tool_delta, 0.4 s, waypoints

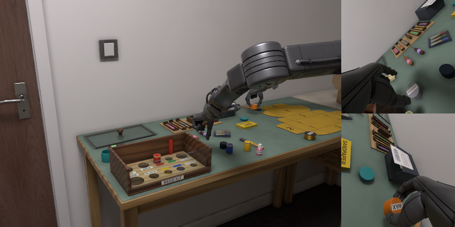R 443 438 1515, 4 99 13, -96 0 27, 30, tips 13 19 104, 20 61 105, 5 62 105, -9 36 47, -18 35 43. L 125 421 1043, -4 100 6, 48 7 -87, 30, tips 16 -23 107, 19 -93 102, 5 -37 62, -8 -34 55, -18 -33 50. Base. Camera 500, 0 31 95, 100 0 0

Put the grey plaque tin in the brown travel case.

R500500500500500500485t500510498i499496499m500495499r500499500l500500500 L500500500500500500490t501487498i500496497m500500500l500501500 B500500500
